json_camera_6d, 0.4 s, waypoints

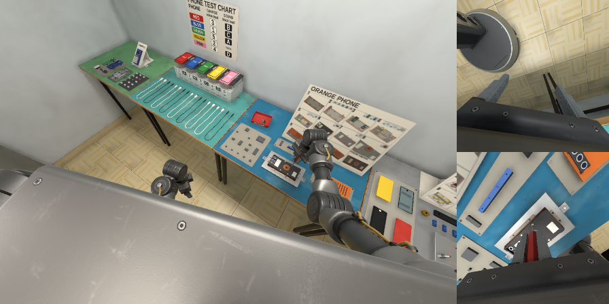R 369 44 846, 0 51 86, 39 79 -47, 16. L -211 178 799, 0 51 86, -38 -80 47, 94. Base. Camera 841, 0 -51 -86
{"right": {"position": [0.369, 0.044, 0.846], "rotation": [0.921, -0.333, 0.200, 0.389, 0.792, -0.471], "gripper": 0.016}, "left": {"position": [-0.211, 0.178, 0.799], "rotation": [-0.926, 0.325, -0.193, -0.379, -0.795, 0.473], "gripper": 0.094}, "base": [0.000, 0.000, 0.000]}

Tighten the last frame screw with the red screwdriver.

{"right": {"position": [0.368, 0.043, 0.850], "rotation": [0.878, 0.413, -0.241, -0.478, 0.753, -0.452], "gripper": 0.000}, "left": {"position": [-0.211, 0.178, 0.800], "rotation": [-0.926, 0.325, -0.194, -0.379, -0.795, 0.474], "gripper": 0.094}, "base": [0.000, 0.000, 0.000]}
